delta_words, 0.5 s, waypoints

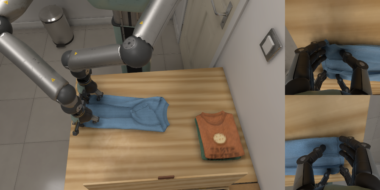R -282 904 335, 0 100 8, -100 0 7, 36, tips 0 -27 145, 23 26 146, 0 27 146, -23 26 146. L -276 904 459, 0 100 -8, 100 0 -8, 36, tips 0 28 145, 23 -26 146, 0 -26 146, -23 -24 147. Base. Camera 925, -2 88 47, 100 2 0

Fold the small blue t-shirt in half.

R down 2 tipaway 0 close 13t500508500i500493500m500495500r500493500 L right 2 down 3 tipaway 0 close 16t500491500i500508500m500508500r500509500 B500500500
